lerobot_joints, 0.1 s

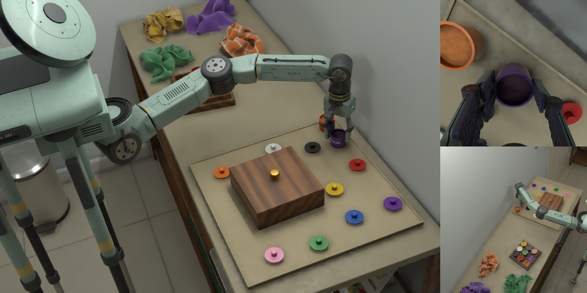R joints -19 101 97 52 -103 -92 -69, 893 -85 54, 0 0 -100, 59 -81 0, 50. Torso joints 618. Base. Camera 214 -1371 1290, 17 74 -65, 94 -32 -12
{"j1.pos": -18.7, "j2.pos": 101.0, "j3.pos": 96.6, "j4.pos": 51.9, "j5.pos": -102.8, "j6.pos": -91.8, "j7.pos": -69.0, "grip.pos": 42, "t1.pos": 617.9, "forward.pos": 0.0, "left.pos": 0.0, "turn_left.pos": 0.0}

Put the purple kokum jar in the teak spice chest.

{"j1.pos": -18.7, "j2.pos": 101.4, "j3.pos": 96.3, "j4.pos": 51.7, "j5.pos": -102.8, "j6.pos": -92.3, "j7.pos": -68.9, "grip.pos": 34, "t1.pos": 617.9, "forward.pos": 0.0, "left.pos": 0.0, "turn_left.pos": 0.0}
